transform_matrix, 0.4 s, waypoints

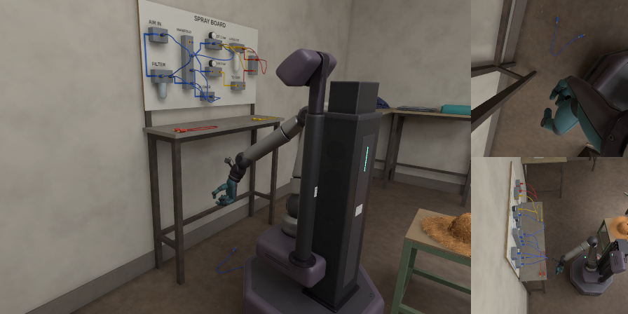R 445 126 463, 22 85 -47, 6 -50 -87, 10, tips 17 29 106, 18 65 107, 6 44 74, -9 40 66, -21 40 60. Base. Camera -502 873 996, 71 -66 -25, -68 -74 2
matrix: 0.973 0.058 0.224 0.445 -0.167 -0.497 0.852 0.126 0.161 -0.866 -0.474 0.463; gripper: 0.010; thumb: 0.017 0.029 0.106; index: 0.018 0.065 0.107; middle: 0.006 0.044 0.074; ring: -0.009 0.040 0.066; little: -0.021 0.040 0.060
base: 0.000 0.000 0.000

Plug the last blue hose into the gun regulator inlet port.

matrix: 0.973 0.059 0.225 0.445 -0.167 -0.498 0.851 0.126 0.162 -0.865 -0.475 0.449; thumb: 0.018 0.029 0.106; index: 0.018 0.065 0.108; ring: -0.010 0.041 0.066; little: -0.021 0.040 0.059
